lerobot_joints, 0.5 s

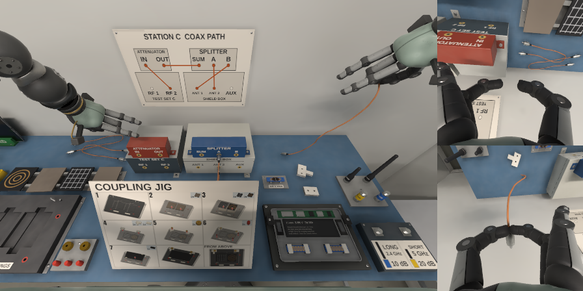R joints 154 59 -128 101 -84 19 36, 549 -404 416, 39 1 -92, -1 100 1, 0, tips 0 -10 129, 23 84 143, 0 6 131, -23 84 142. L joints 131 64 -126 112 -70 1 46, 561 372 237, 37 0 -93, 0 100 0, 22, tips 0 21 129, 23 -101 131, 0 -19 130, -23 -102 129. Torso joints 725. Base. Head 0 49. Camera 132 0 649, 66 0 -75, 0 -100 0
{"right_j1.pos": 153.7, "right_j2.pos": 58.8, "right_j3.pos": -128.2, "right_j4.pos": 100.9, "right_j5.pos": -83.9, "right_j6.pos": 19.5, "right_j7.pos": 36.0, "right_grip.pos": 0, "right_thumb_x.pos": 0.0, "right_thumb_y.pos": -9.8, "right_thumb_z.pos": 128.8, "right_index_x.pos": 23.0, "right_index_y.pos": 84.5, "right_index_z.pos": 142.8, "right_middle_x.pos": 0.0, "right_middle_y.pos": 6.5, "right_middle_z.pos": 130.6, "right_ring_x.pos": -23.0, "right_ring_y.pos": 83.9, "right_ring_z.pos": 142.3, "left_j1.pos": 130.9, "left_j2.pos": 64.2, "left_j3.pos": -125.9, "left_j4.pos": 112.4, "left_j5.pos": -69.8, "left_j6.pos": 0.7, "left_j7.pos": 45.7, "left_grip.pos": 18, "left_thumb_x.pos": 0.0, "left_thumb_y.pos": 20.9, "left_thumb_z.pos": 129.1, "left_index_x.pos": 23.0, "left_index_y.pos": -100.7, "left_index_z.pos": 131.0, "left_middle_x.pos": 0.0, "left_middle_y.pos": -19.2, "left_middle_z.pos": 130.4, "left_ring_x.pos": -23.0, "left_ring_y.pos": -102.3, "left_ring_z.pos": 129.2, "t1.pos": 724.8, "forward.pos": 0.0, "left.pos": 0.0, "turn_left.pos": 0.0, "pan.pos": 0.0, "tilt.pos": 48.7}

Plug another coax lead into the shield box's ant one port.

{"right_j1.pos": 153.7, "right_j2.pos": 57.9, "right_j3.pos": -129.9, "right_j4.pos": 96.7, "right_j5.pos": -83.2, "right_j6.pos": 19.6, "right_j7.pos": 32.5, "right_grip.pos": 0, "right_thumb_x.pos": 0.0, "right_thumb_y.pos": 0.3, "right_thumb_z.pos": 121.7, "right_index_x.pos": 23.0, "right_index_y.pos": 88.9, "right_index_z.pos": 139.6, "right_middle_x.pos": 0.0, "right_middle_y.pos": -10.4, "right_middle_z.pos": 119.5, "right_ring_x.pos": -23.0, "right_ring_y.pos": 78.9, "right_ring_z.pos": 144.8, "left_j1.pos": 130.9, "left_j2.pos": 64.2, "left_j3.pos": -125.9, "left_j4.pos": 112.4, "left_j5.pos": -69.8, "left_j6.pos": 0.7, "left_j7.pos": 45.6, "left_grip.pos": 18, "left_thumb_x.pos": 0.0, "left_thumb_y.pos": 20.8, "left_thumb_z.pos": 129.1, "left_index_x.pos": 23.0, "left_index_y.pos": -103.1, "left_index_z.pos": 128.6, "left_middle_x.pos": 0.0, "left_middle_y.pos": -18.9, "left_middle_z.pos": 130.3, "left_ring_x.pos": -23.0, "left_ring_y.pos": -103.0, "left_ring_z.pos": 128.7, "t1.pos": 725.0, "forward.pos": -0.2, "left.pos": 0.0, "turn_left.pos": 0.0, "pan.pos": 0.0, "tilt.pos": 48.7}
